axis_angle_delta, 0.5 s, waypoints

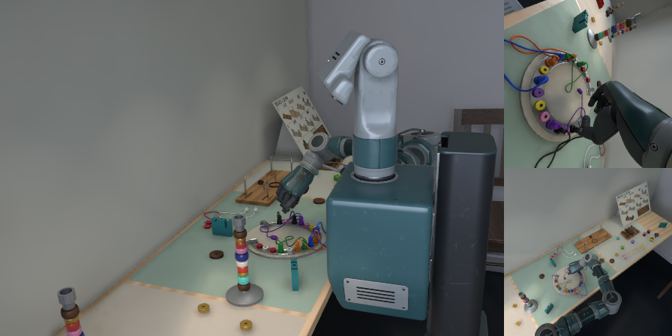R 378 -533 74, 45 -8 -89, 17 99 -1, 10, tips 18 29 107, 17 65 108, 6 43 74, -10 40 66, -22 39 59. Base. Camera -61 842 699, 35 -88 -32, -93 -35 -6

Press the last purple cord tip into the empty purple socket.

position: 3.2 6.0 -2.0; rotation: 0.23 0.95 -0.20 30.4; gripper: 1.1; thumb: 0.0 -0.1 0.0; index: 0.0 0.0 0.0; middle: 0.0 0.0 0.0; ring: 0.0 0.0 0.0; little: 0.0 0.0 0.0
base: 0.0 0.0 0.0
